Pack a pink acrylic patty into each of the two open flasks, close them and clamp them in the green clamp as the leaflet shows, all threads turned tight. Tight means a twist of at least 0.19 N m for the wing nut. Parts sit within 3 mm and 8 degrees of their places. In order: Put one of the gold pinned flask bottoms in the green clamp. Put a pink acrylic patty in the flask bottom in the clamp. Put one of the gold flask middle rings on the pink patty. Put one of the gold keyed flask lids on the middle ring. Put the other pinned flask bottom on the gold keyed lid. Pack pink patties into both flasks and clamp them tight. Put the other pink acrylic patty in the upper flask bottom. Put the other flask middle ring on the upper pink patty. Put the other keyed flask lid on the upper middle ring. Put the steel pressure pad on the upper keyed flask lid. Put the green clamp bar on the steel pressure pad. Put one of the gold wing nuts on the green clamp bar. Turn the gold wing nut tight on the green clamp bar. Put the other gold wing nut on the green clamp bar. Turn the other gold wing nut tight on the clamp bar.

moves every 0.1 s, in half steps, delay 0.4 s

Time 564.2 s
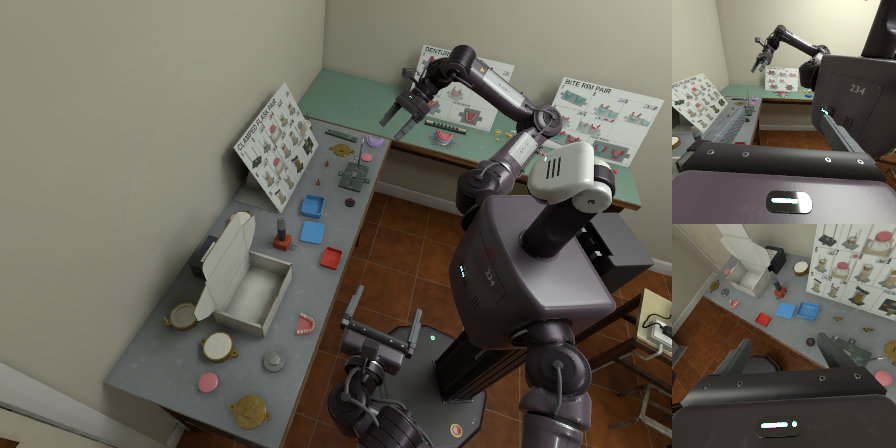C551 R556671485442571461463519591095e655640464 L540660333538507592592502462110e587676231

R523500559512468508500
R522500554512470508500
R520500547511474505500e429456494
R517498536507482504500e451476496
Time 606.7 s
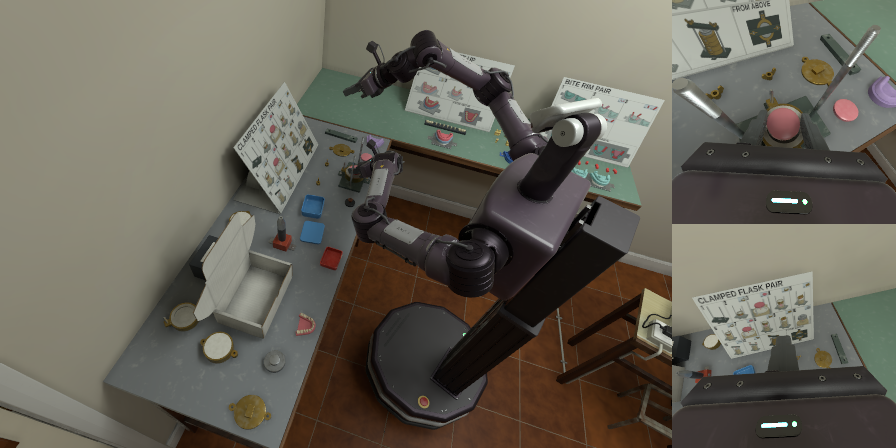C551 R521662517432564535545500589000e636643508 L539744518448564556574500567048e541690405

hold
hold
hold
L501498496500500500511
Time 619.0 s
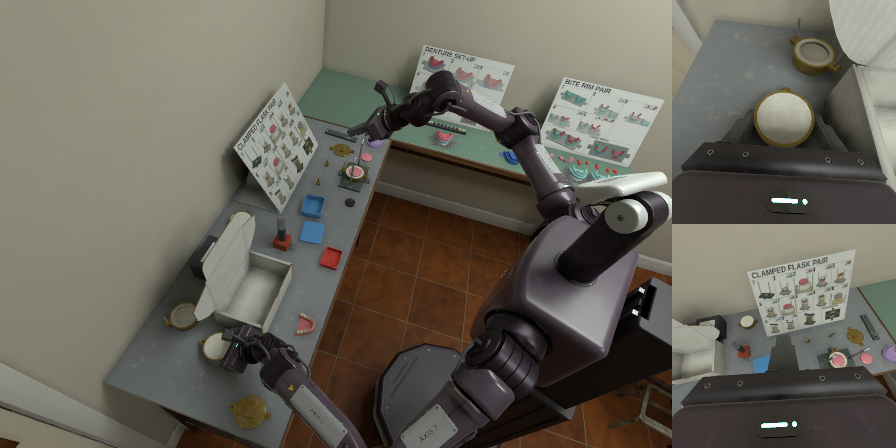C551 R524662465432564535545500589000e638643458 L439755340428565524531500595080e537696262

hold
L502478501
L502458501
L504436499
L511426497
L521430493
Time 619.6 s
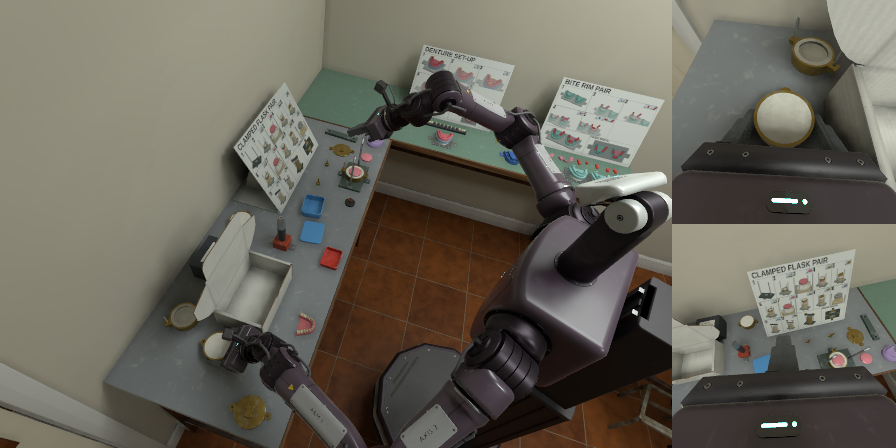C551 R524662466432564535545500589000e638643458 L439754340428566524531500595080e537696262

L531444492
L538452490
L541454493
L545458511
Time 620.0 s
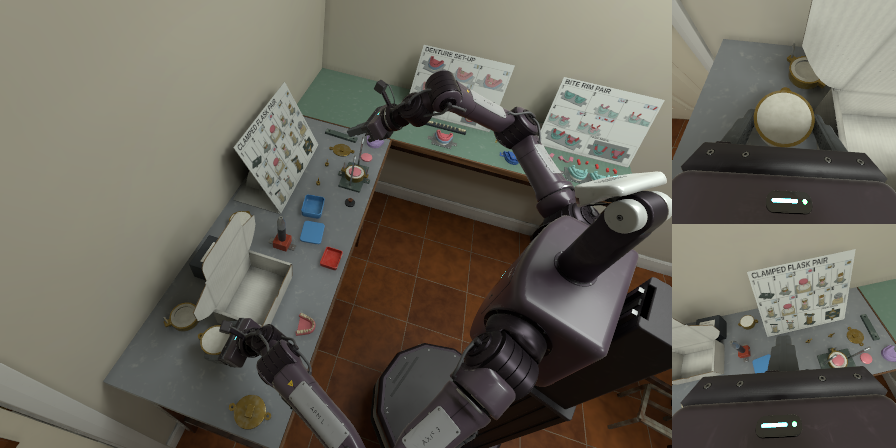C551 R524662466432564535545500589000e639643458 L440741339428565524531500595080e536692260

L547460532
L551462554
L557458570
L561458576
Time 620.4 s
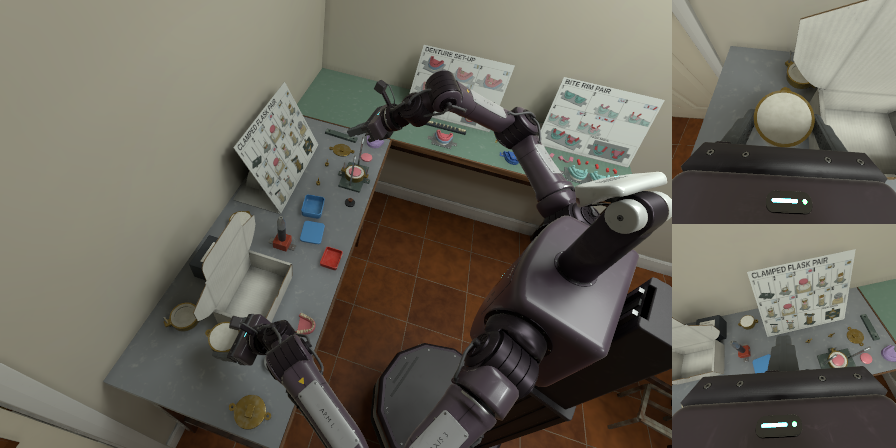C551 R524662465432564535545500589000e638643458 L448732338428565524531500595080e537684254

L561460578500500500500
L563466578e475562601
L562468580e468538603
L550474566e455480568
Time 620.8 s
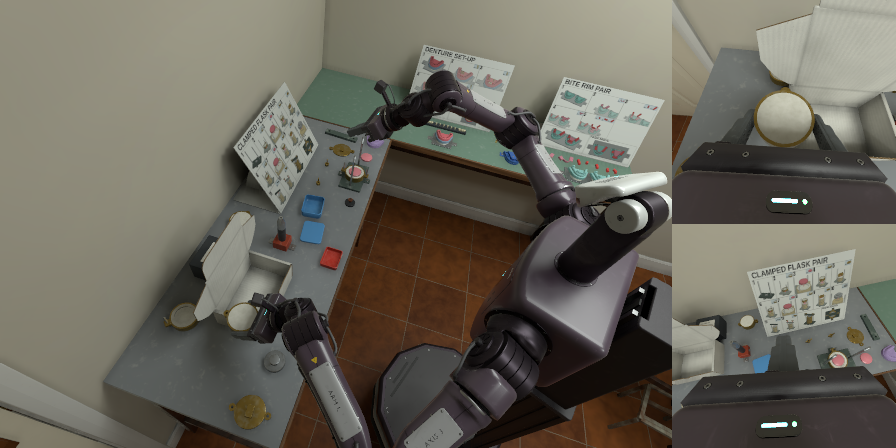C551 R524662466432564535545500589000e638643458 L461723352428565524531500595080e534691263

L536480548e449424533
L530488534500500500500e454404516
L529490529e462410518
L530490532e468414530
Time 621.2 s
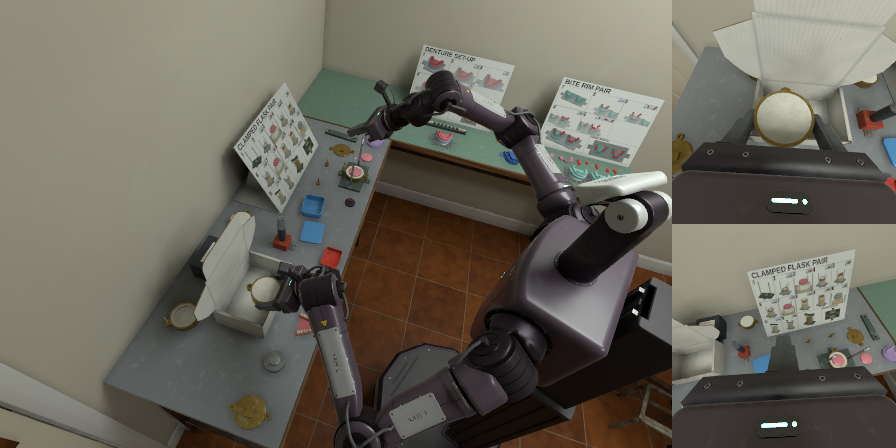C551 R524662466432564535545500589000e638643458 L473717368428565524531500595080e527696281

L534490541e472408548
L538490548e476404562
L543490552500500500500e485412575
L553492561e496412594
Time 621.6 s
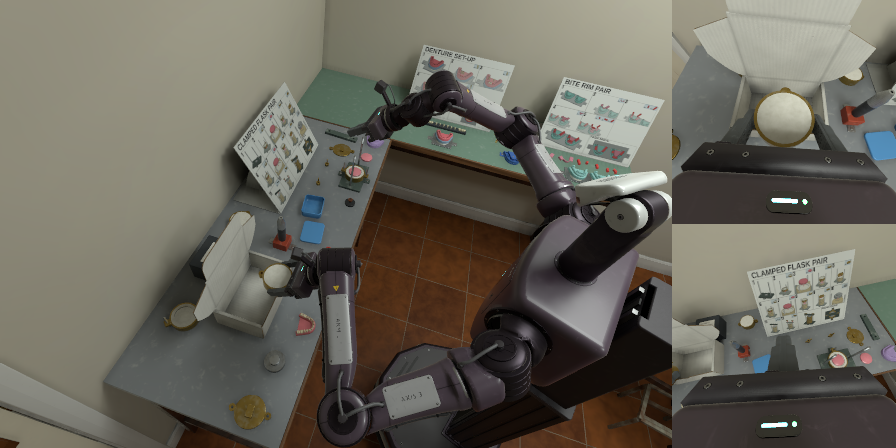C551 R524662465432564535545500589000e638643458 L479716374428565524531500595080e520681284

L559494571e507418612
L555494570e517434607
L549494560e522452590
L538494542e522466569
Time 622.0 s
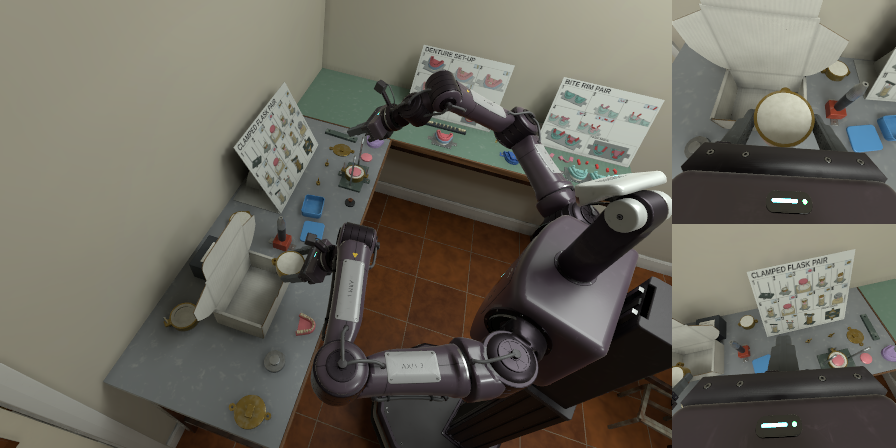C551 R524662466432564535545500589000e638643458 L489715387429566524531499595080e516656302

L526496526e518472545
L512498510e510484522
hold
L502496499
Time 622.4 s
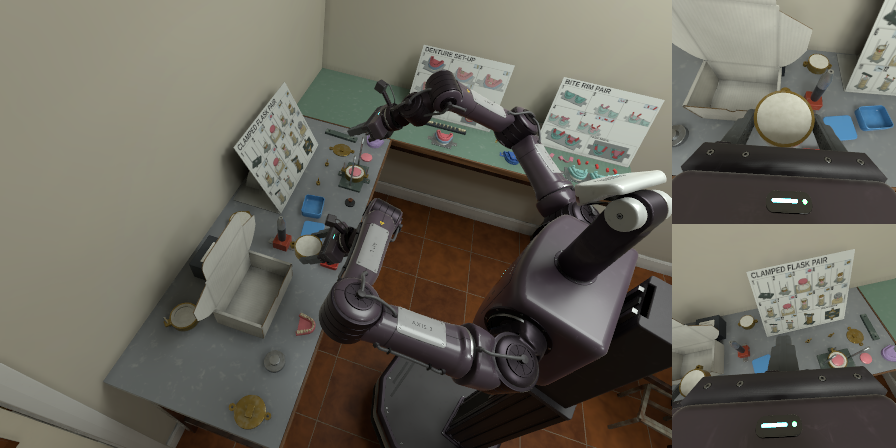C551 R524662466432564535545500589000e638643458 L499714400428566524531500595080e520645318

hold
hold
hold
L503498497
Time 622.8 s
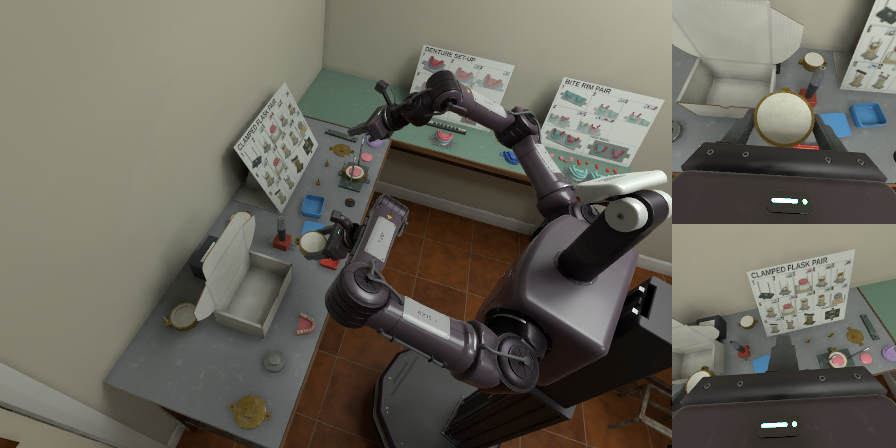C551 R524662466432564535545500589000e638643458 L501715402428566524531500595080e522641324

L501498496
L501498496
hold
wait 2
B501498500
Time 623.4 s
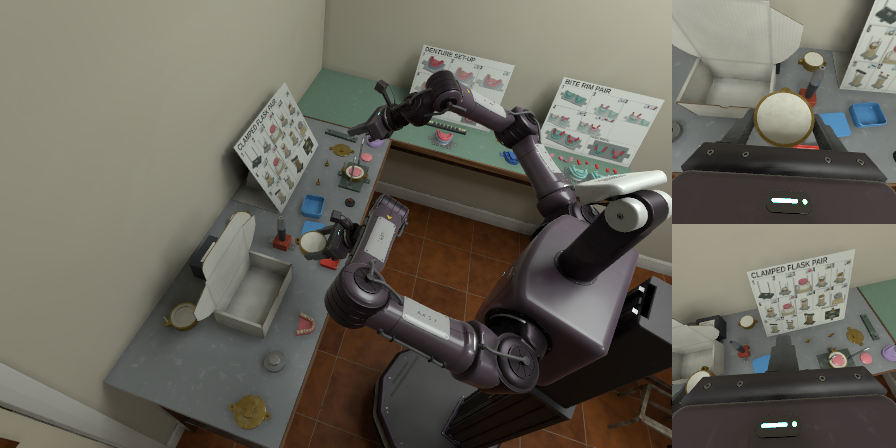C551 R524662466432564535545500589000e638643458 L501715402429566524531500595080e522641324

B504490500
B508480500
B512470500
B516461500
L505496506499498502500 B519453500
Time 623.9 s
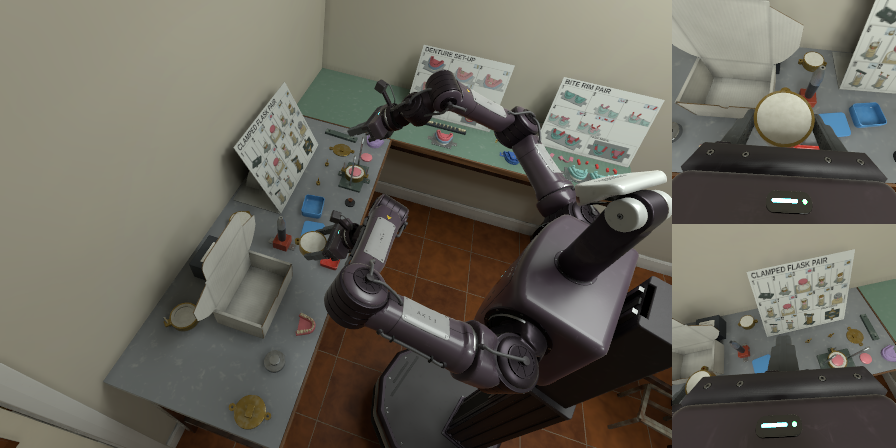C551 R524662466432564535545500589000e639643459 L501715403429566524531499595080e523641325

L504496501 B521447501
B522443501
B523441501
B524440500
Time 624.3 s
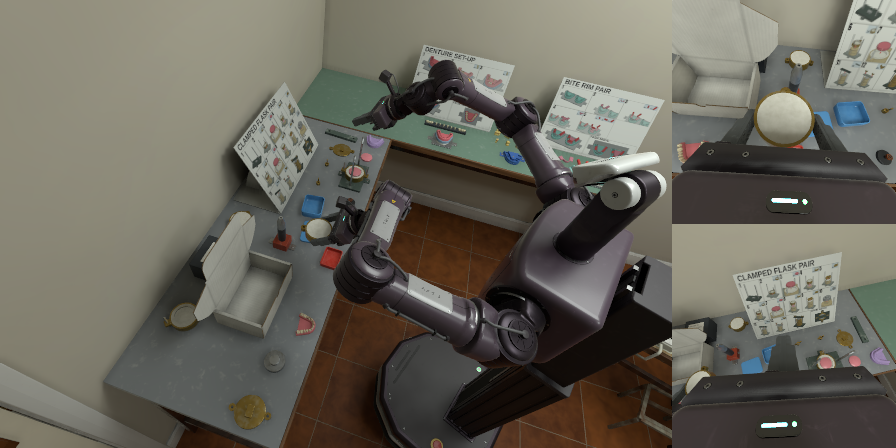C551 R530662484432564535545500589000e644643476 L506715421428566524531500595080e528641343

B524441500
B522444500
B520449500
B518455500
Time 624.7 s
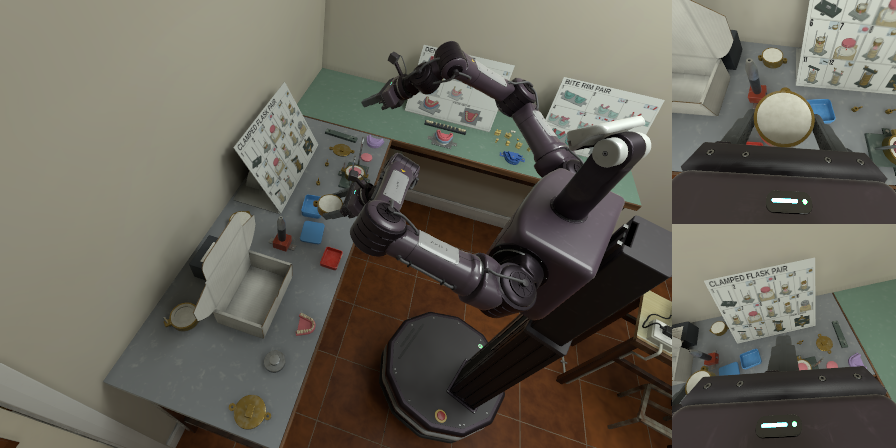C551 R538662511432564534545500589000e653643503 L515715447428565523530500595080e537641369

B515463500
B511473501
B507483501
hold
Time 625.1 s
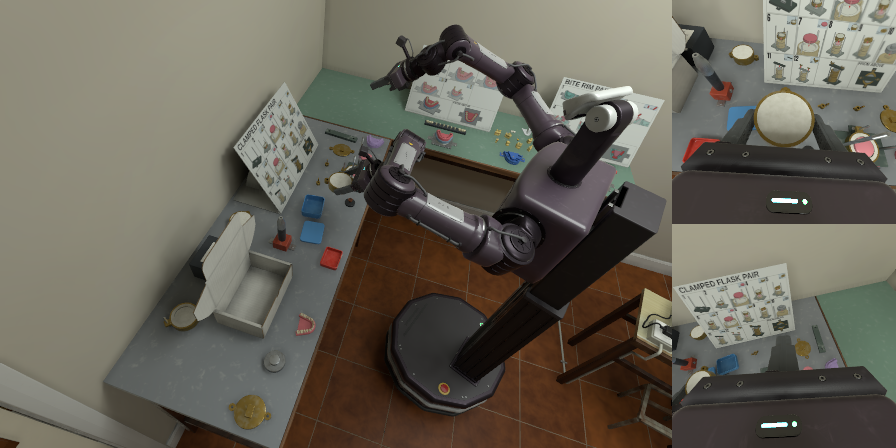C551 R546662535431564534545500589000e660643526 L523715471428565523530500595080e544641393

hold
hold
hold
hold
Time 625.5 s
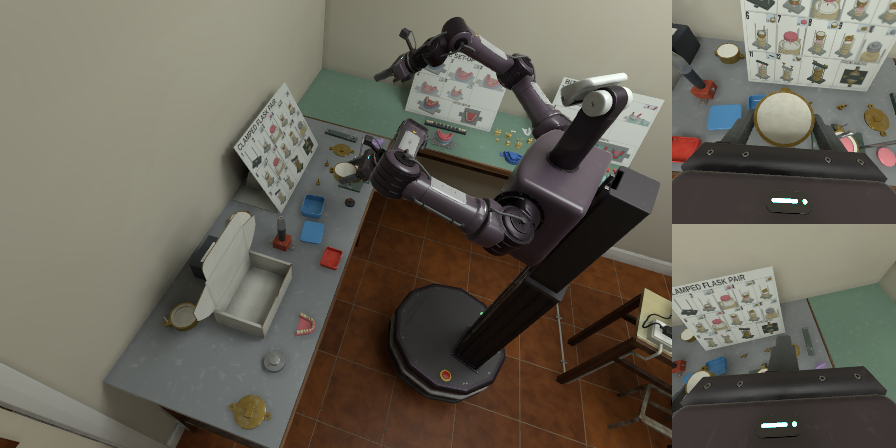C551 R548662543431564534545500589000e662643535 L525715479428565523530500595080e547641401

hold
hold
hold
hold
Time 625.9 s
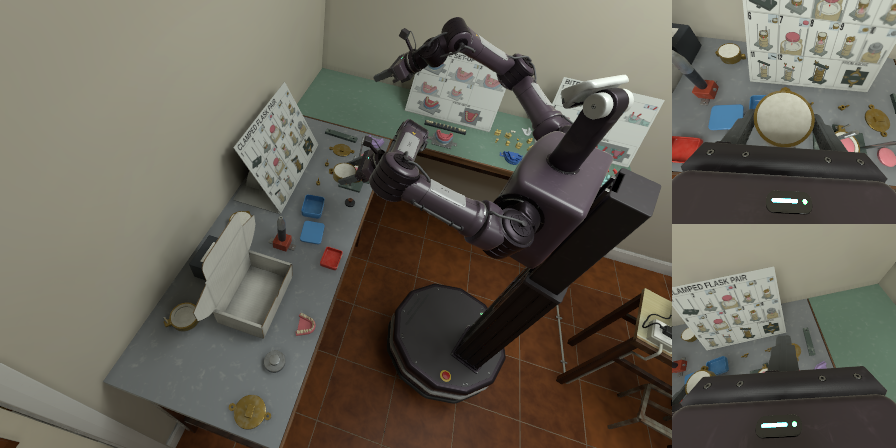C551 R548662542431564534545500589000e663643535 L525715478428565523530500595080e547641401

L517502505e509492519
L537508515e521480543
L563514528e538468569
L581520538e558462589
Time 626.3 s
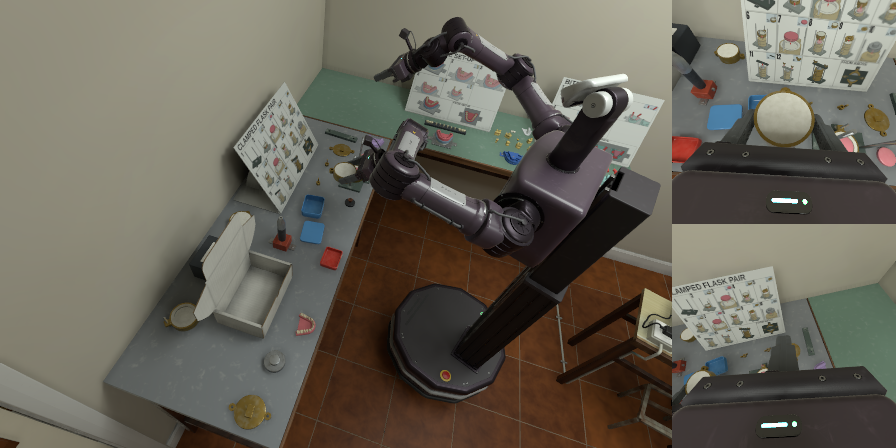C551 R548662543431564534545500589000e663643535 L525715479428565523530500595080e547641401

L589524544e574466598
L586526548e584472597
L572530560e588488592
L556532572e575516580
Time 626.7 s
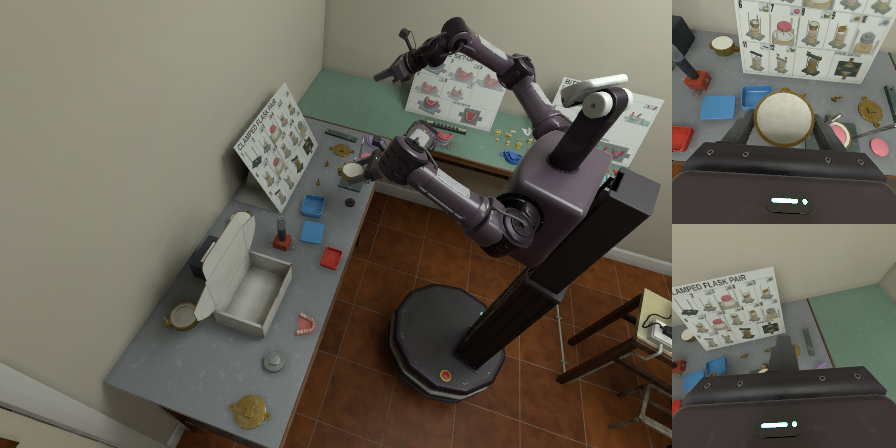C551 R548662542432564534545500589000e663643535 L535718483428565523530499595080e552637410

L535534581500502500500e552546565
L512534581e532560549
L481530565
L457522548e494550513
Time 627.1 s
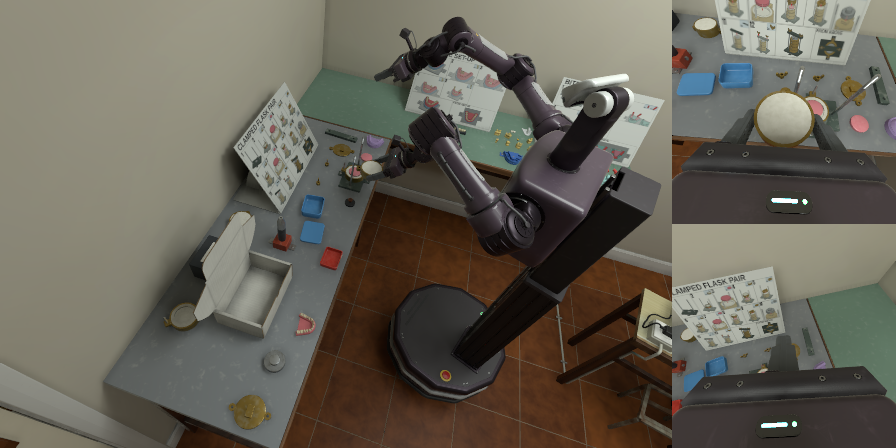C551 R549662543431564534545500589000e663643535 L554726498428565523530500595080e575633435

L443514531e474548497
L437510517e465544486
L446508507e468540487
L463506504e480530490
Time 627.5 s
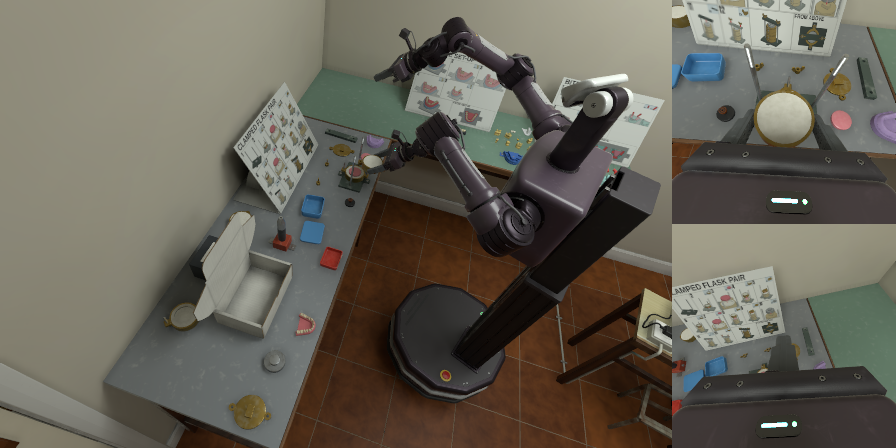C551 R548662543431564534545500589000e662643535 L551733514428566523531500595080e579644442

L482500499e487522494
L495496496e494512498
Le500504500
R501498496
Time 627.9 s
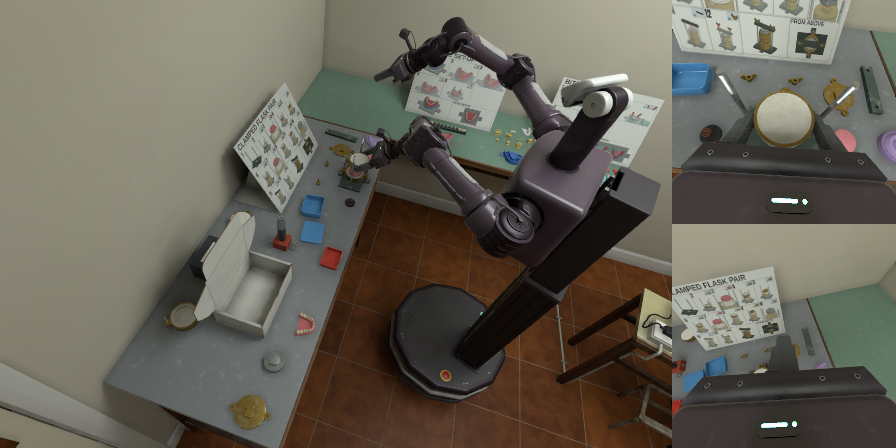C551 R548662543431564534545500589000e663643535 L540736518428566523531500595080e573652440

L501498496
L501500496
L501506496
L501506496
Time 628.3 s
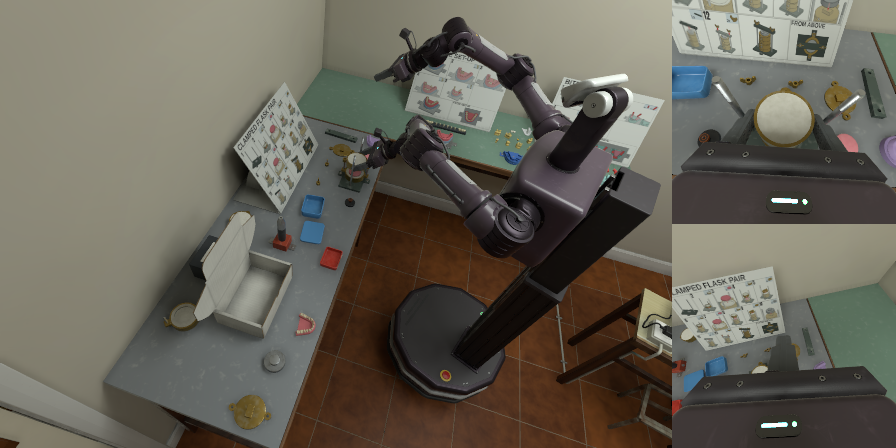C551 R548662543431564534545500589000e663643535 L540736518428566523531500595080e572653440

L501506496
L501506496
L501506496
L501506496
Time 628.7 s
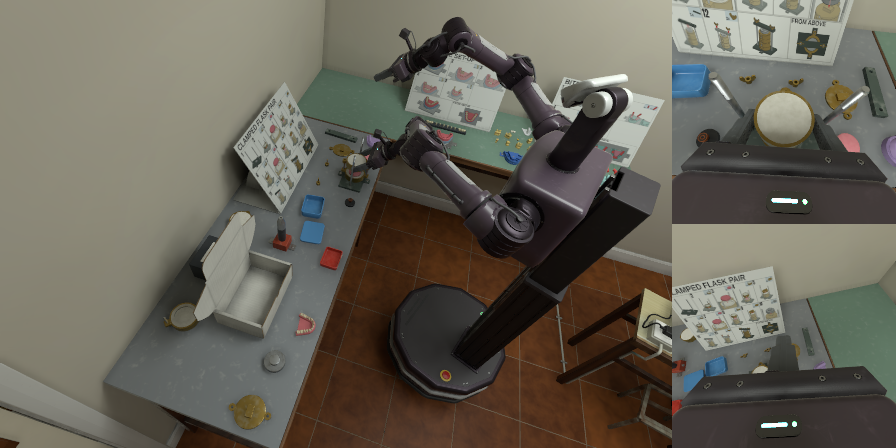C551 R548662543431564534545500589000e663643535 L540738518428566523531500595080e572654440

L501506496
L502508499e496524499
L501508498
L499506496
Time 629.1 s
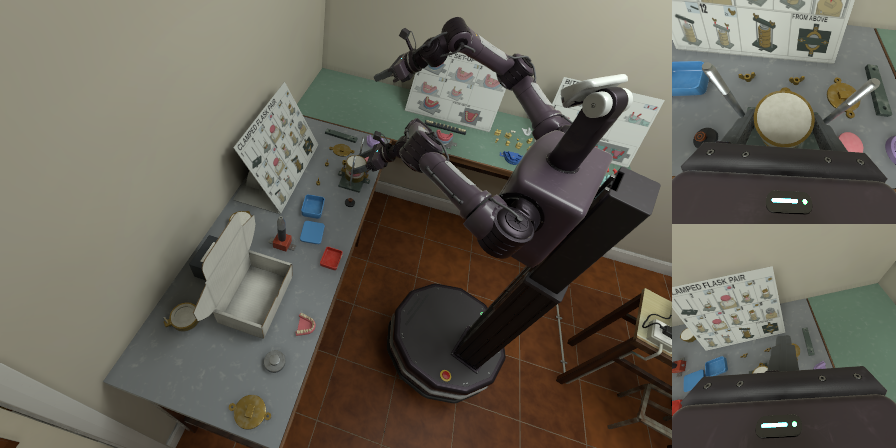C551 R548662543431564534545500589000e663643535 L539740518428566523531500595080e572655440

L501506496
L501506496
L503506497
L501506496
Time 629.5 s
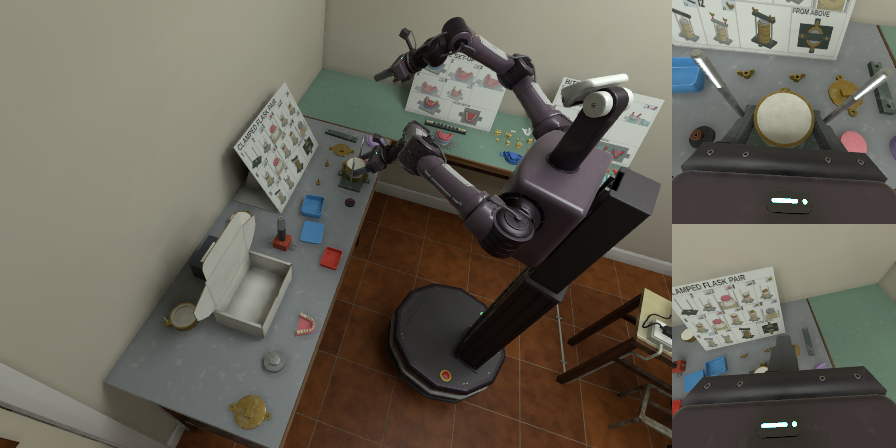C551 R548662543431564534545500589000e663643535 L539743518428566523531500595080e571659440

L501506496
L501506496
L501506496e498518499
hold
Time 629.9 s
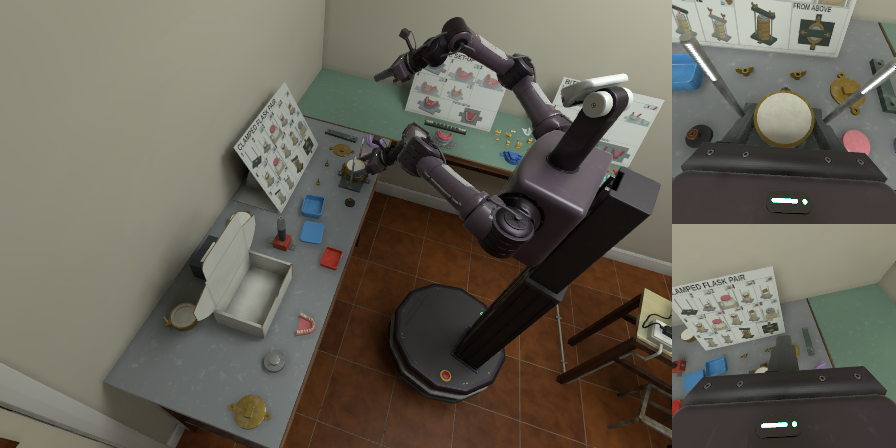C551 R548662543431564534545500589000e663643535 L540745518428566523531500595080e572660440

hold
hold
hold
L501500496500500500510
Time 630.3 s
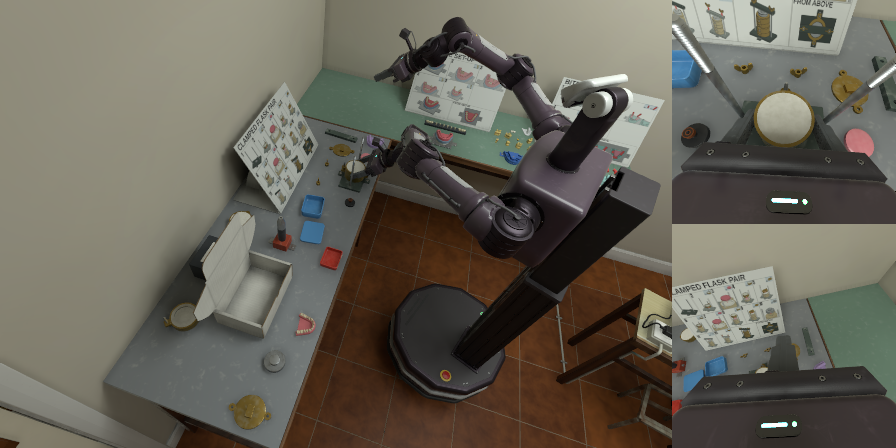C551 R548662543431564534545500589000e663643535 L540746518428565524531500595080e571662440

L501500496500500500506
hold
hold
hold
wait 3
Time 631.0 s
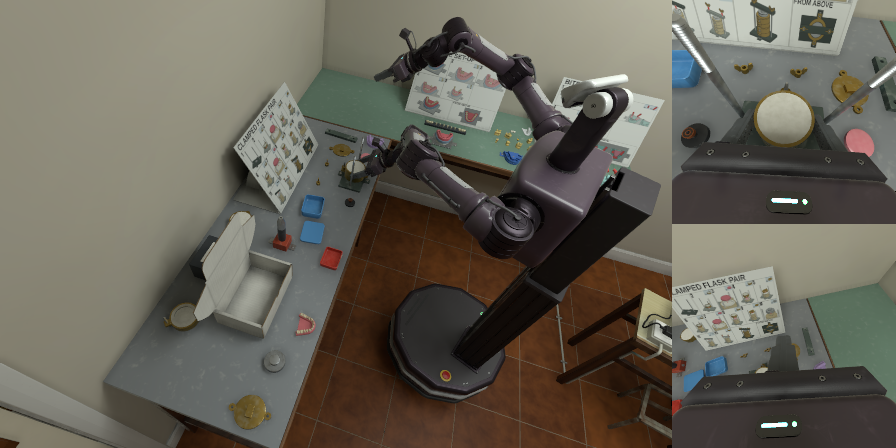C551 R548662543431564534545500589000e663643535 L540747518428565524531500595087e571662440

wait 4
L499498496
hold
hold
R498516499500498500540 L512486493
R497536503500496500540 L525472486
R496560507500492500540 L536454477500504500500
R495580509500490500540 L540436468500508500500
R494594513502488501529 L526422460500514500500e471432465
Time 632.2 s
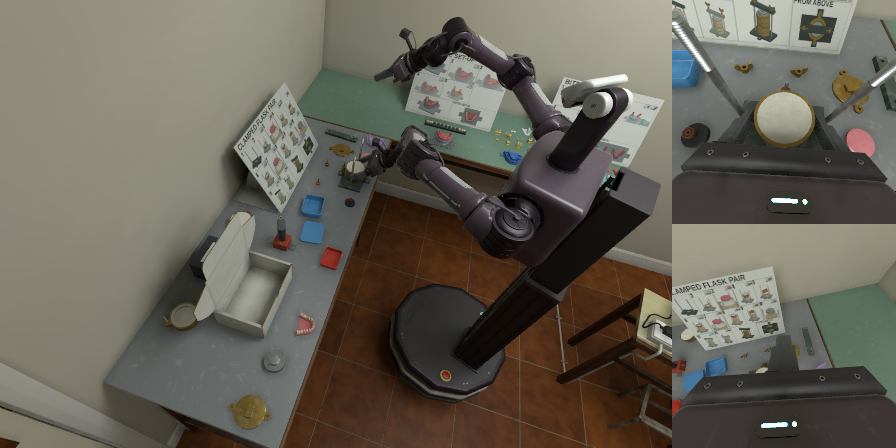C551 R548662543431564534544500590000e663644535 L540746518428565523531500595085e571662440

R492598514502488501500 L510416451500520500500e465412446
R490598514500488500500 L501414446500522500500e460416428
R492600514500488500500 L497414445500524500500
R492598514499486502500 L487412451500524500500
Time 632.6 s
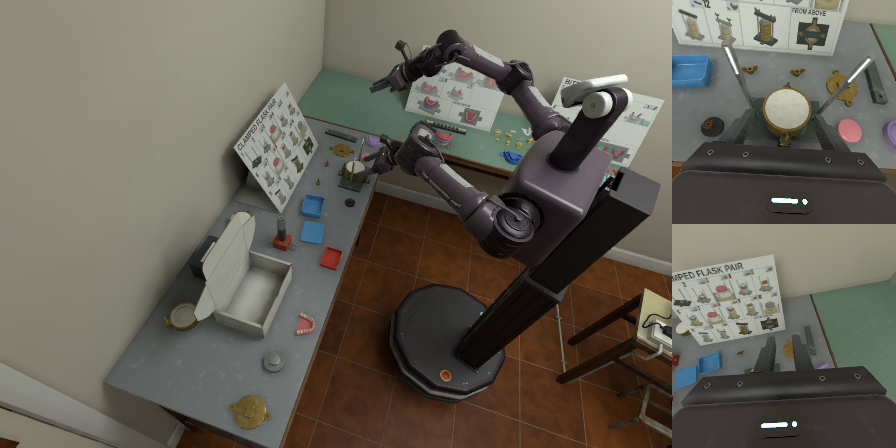C551 R547675545430565531540500592031e666650537 L546737513429565526534500594086e568655437

R493598517499486502500 L477414456500524500500
R493598517500488500500 L467416461500526500500
R494598515500488500500 L457418463500526500500
R492598512500488500500 L447420466502524501500
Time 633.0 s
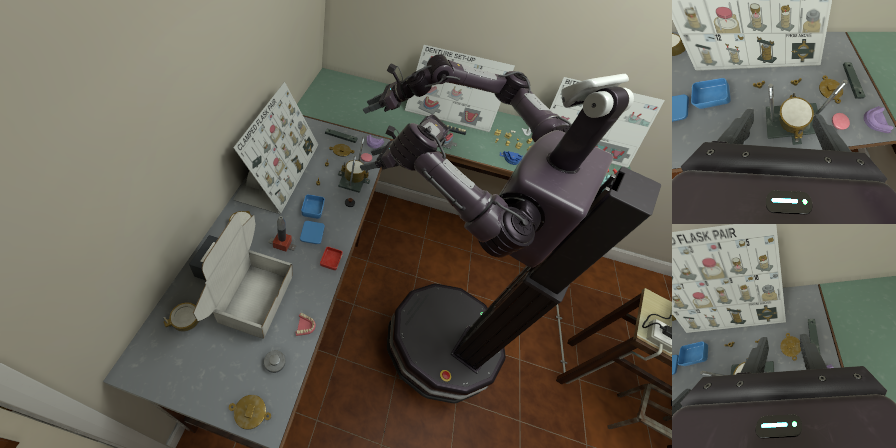C551 R545698549428565524531500595045e670661540 L547719503434565538550500587086e559637422

R492596514501488502500 L444424469502524501500
R486588513501492502500 L449432473500522500500
R483572510500494500500 L458442480500518500500
R484550506 L469458485500514500500
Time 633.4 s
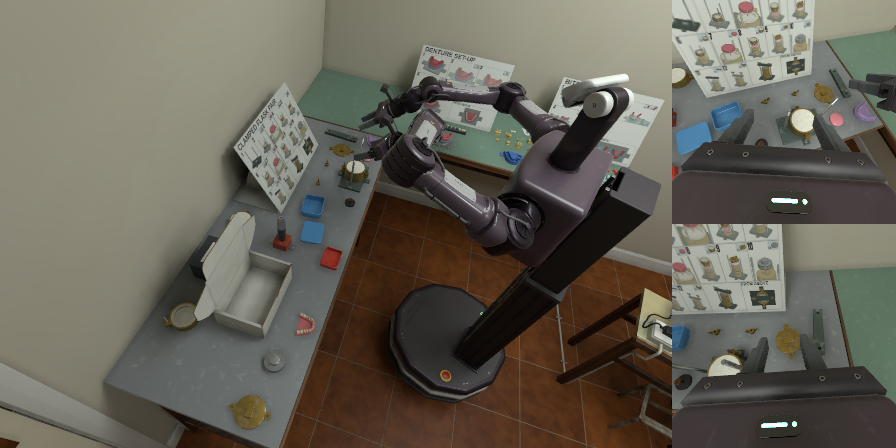C551 R543723554425565516521500598045e670673539 L538698493444565551567500574086e550628390

R487530502 L481472488502508501500
R494514498 L491484493
L501494498500502500500
hold
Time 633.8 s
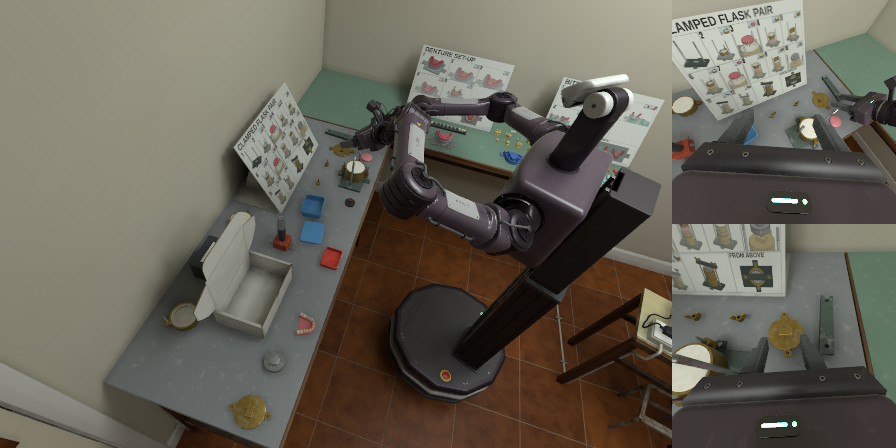C551 R540740556424564511515500599045e666678537 L528686489451565559577500564086e549629376

hold
hold
hold
R501496498 L502500499
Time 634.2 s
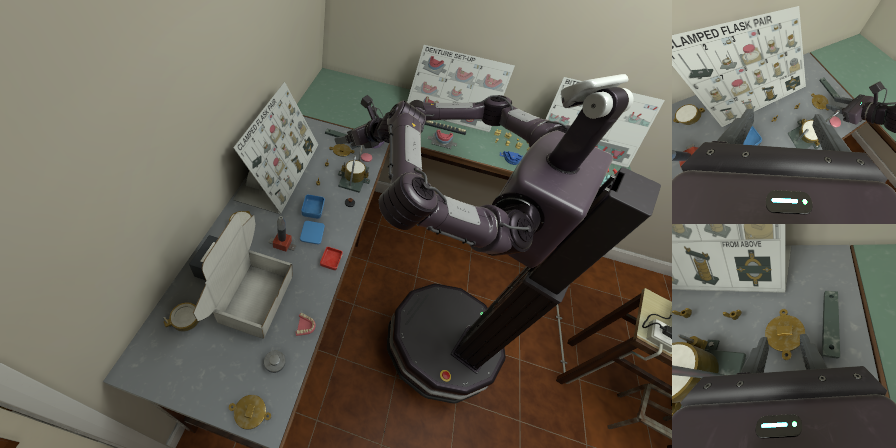C551 R538744557424564511514500599045e663680536 L525682488454564561580499561086e549630371

R499496496
L502500499
L502500499
hold
hold
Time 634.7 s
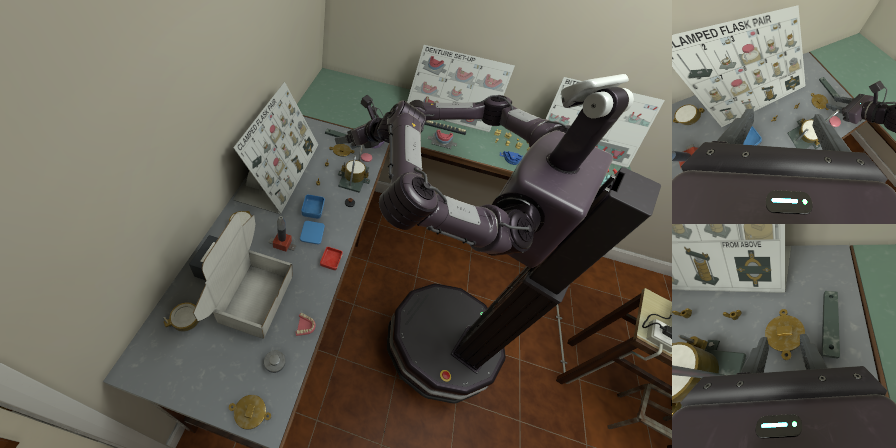C551 R538744557424564511515500599045e663680535 L526682488454564561579500561086e549630371

R489510501
R476522504
R463532504
R459534505
R466528503
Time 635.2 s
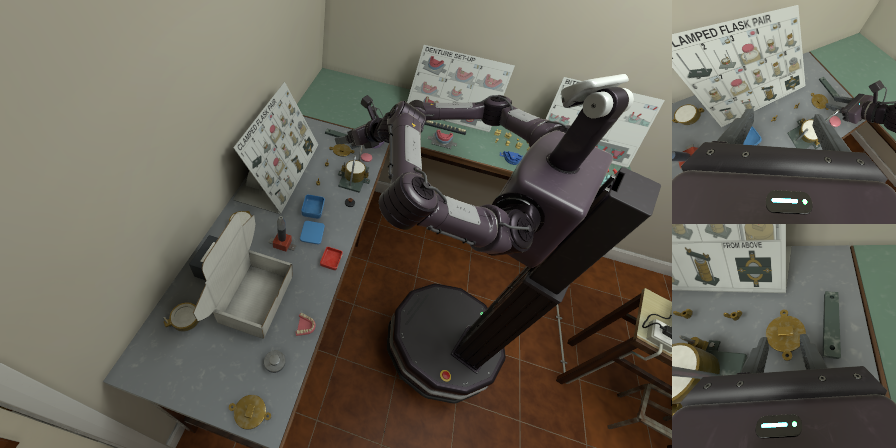C551 R537744557424564511515500599045e662681535 L526682488454564561579500561086e548630371

R477518502
R491508502
hold
R504498499
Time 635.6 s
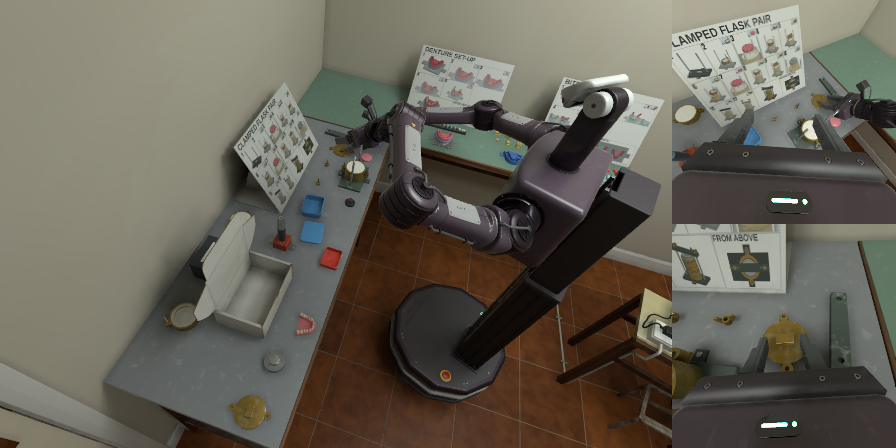C551 R530751558424565511514500599045e653683530 L526682488454564561579500561086e548630372

R502498499500500500460
R502498499500500500460
R503498497500500500460
hold
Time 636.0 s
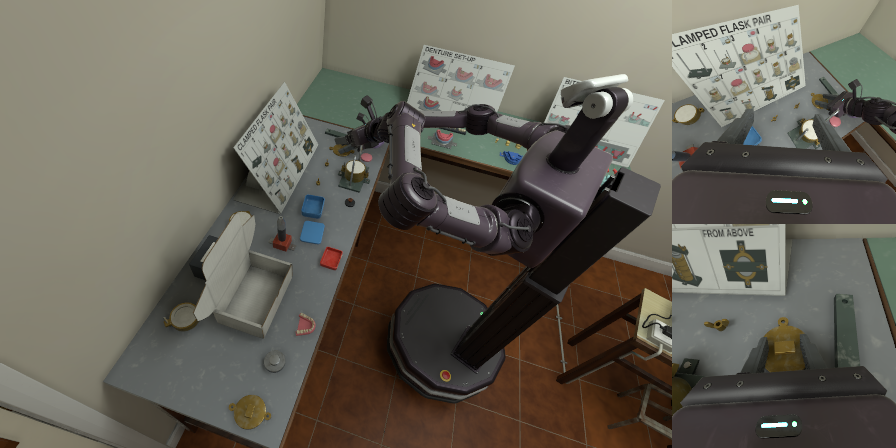C551 R526754559424564511514500599045e647685526 L526682488454564561579500561086e548630371

R504498499500500500469
hold
hold
hold
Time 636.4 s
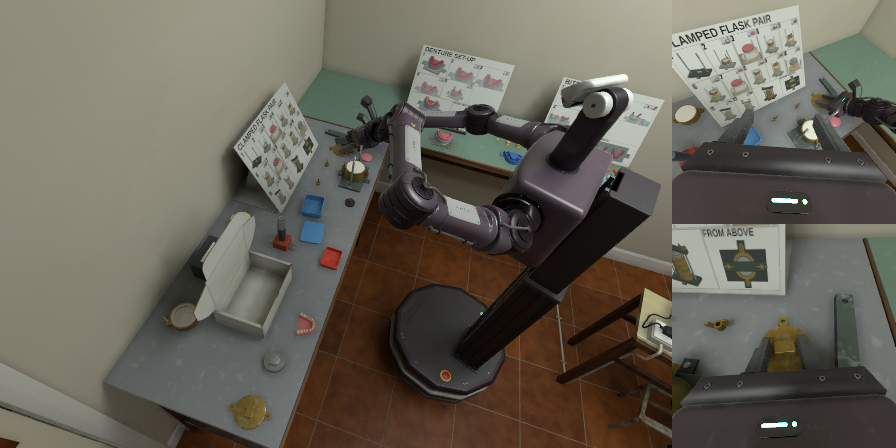C551 R526754559424564511514500599030e647685526 L525682488454564561579499561086e548630371

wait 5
R506498500
hold
hold
hold
R502480499
R501458498
